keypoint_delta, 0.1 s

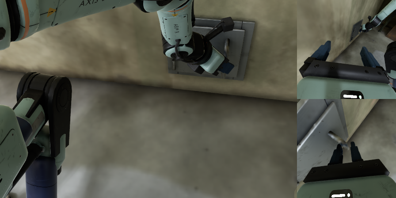R 140 725 651, 53 77 36, 56 0 -83, 28. L -379 523 649, 87 33 35, 36 5 -93, 94. Camera 924, -6 80 60, 100 7 0

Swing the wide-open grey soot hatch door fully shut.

R500500500
